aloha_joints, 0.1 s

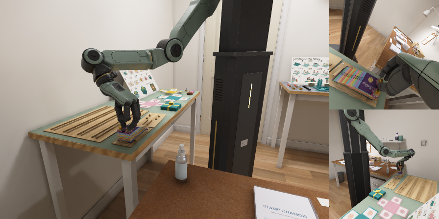R joints -94 36 55 33 -108 -115, -58 523 81, -1 0 -100, -82 -57 0, 15, tips 19 39 149, 30 73 150, 8 73 150, -13 48 80. Torso joints 735. Base. Camera -705 721 342, 84 -46 -30, -49 -87 -1
[-1.647, 0.626, 0.959, 0.583, -1.890, -2.004, 0.13, 0.019, 0.039, 0.149, 0.030, 0.073, 0.150, 0.008, 0.073, 0.150, -0.013, 0.048, 0.080, 0.735, 0.000, 0.000, 0.000]

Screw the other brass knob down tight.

[-1.694, 0.729, 0.760, 0.473, -1.931, -2.285, 0.13, 0.019, 0.039, 0.149, 0.030, 0.073, 0.150, 0.008, 0.073, 0.150, -0.013, 0.048, 0.080, 0.735, 0.000, 0.000, 0.000]
